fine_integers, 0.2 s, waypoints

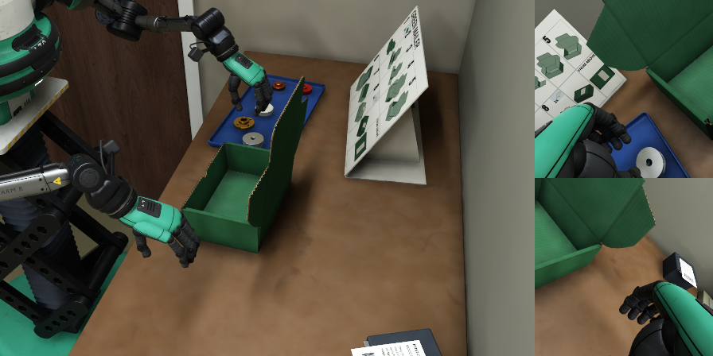R 454 -266 899, -1 0 -100, 97 24 -1, 56, tips 15 12 125, 21 82 125, 4 82 125, -12 83 121, -27 85 110. L 480 234 893, 0 0 -100, -99 17 0, 30, tips 15 -24 124, 21 -69 126, 4 -69 125, -13 -70 121, -28 -72 110. Base. Camera 788 -924 1656, -17 75 -64, 98 22 0
45408,-26646,89930,-19270,-24705,16,5583,1482,1158,12454,2095,8245,12516,425,8237,12496,-1200,8284,12139,-2700,8469,10958,47961,23385,89292,20214,-23972,23,3023,1536,-2413,12443,2066,-6947,12565,394,-6925,12523,-1259,-6974,12140,-2758,-7189,10953,0,0,0

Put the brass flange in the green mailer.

45415,-26648,89897,-19285,-24650,60,5567,1511,1239,12447,2096,8275,12518,427,8219,12492,-1195,8212,12126,-2703,8483,10955,47987,23388,89277,20215,-23971,19,3017,1455,-2426,12477,2065,-6904,12531,410,-6901,12504,-1260,-7032,12144,-2716,-7145,10950,18,12,1
